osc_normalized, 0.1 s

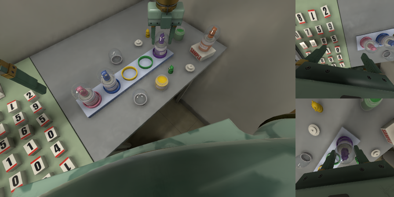R 554 -184 882, 1 0 -100, -27 -96 0, 57. L 387 255 963, 1 0 -100, 1 -100 0, 110. Base. Camera 193 -17 1192, 38 -12 -92, -29 -96 0

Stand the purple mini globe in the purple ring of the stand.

[0.009, -0.003, 0.028, -0.004, -0.007, 0.067, 0.13, 0.000, 0.000, 0.000, 0.000, 0.000, 0.000, -1.00, 0.000, 0.000, 0.000]
